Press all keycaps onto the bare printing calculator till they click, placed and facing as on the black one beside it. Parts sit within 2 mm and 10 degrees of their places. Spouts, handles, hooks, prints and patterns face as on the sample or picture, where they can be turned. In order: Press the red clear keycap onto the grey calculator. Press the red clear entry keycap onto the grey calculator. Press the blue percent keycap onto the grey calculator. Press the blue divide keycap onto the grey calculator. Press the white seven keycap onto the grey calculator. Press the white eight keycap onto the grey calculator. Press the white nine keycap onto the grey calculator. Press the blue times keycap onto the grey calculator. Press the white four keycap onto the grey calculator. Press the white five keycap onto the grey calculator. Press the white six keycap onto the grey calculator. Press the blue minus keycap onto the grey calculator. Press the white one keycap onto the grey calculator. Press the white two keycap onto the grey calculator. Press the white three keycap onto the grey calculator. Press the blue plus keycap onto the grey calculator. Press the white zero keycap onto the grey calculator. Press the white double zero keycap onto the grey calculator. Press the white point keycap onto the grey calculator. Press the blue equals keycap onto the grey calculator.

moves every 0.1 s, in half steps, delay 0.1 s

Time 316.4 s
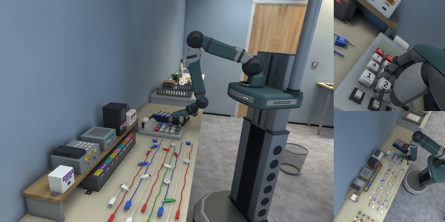C520 R517637553475597497407477529021t515527625i524562626m507563626e539507553

R502494498500500500500t500491500i499512500m500510500
R507490497502496490500t500495500i499509500m500507500
R513488496503492478500t500498500
R519488495505488468500t500499500i500501500
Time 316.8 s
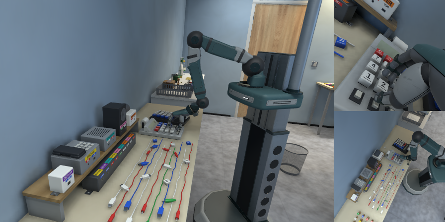C520 R518636552479598498406481527036t515521625i524572626m507572626e541502552

R523490496506486464500
R517498497504488474500
R507510497502494488500
R502522500
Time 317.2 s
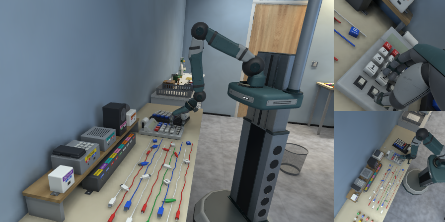C520 R522635552499600500402499519037t515521625i524573626m507573626e544495551

R500528500
R504532501i500501500m500501500
R504532501
R504532501m500503501
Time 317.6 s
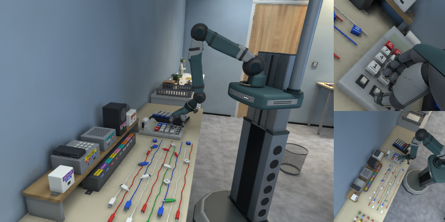C520 R522636551496600500402496519034t515521625i523570624m506570624e543497551

R506528501i501503502m500504502
R508514501i501504502
R506500501i501504502m500505503
R504492503499500492500i501503502m500504502
